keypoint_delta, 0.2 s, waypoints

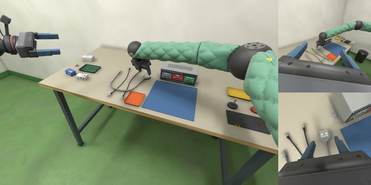R 38 463 823, 27 87 40, 83 0 -56, 63. L -338 195 576, 91 10 41, 38 21 -90, 110. Camera 527, 0 61 79, 100 0 0

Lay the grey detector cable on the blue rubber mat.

R508523511499499501499499502 L500500500500500501500500501
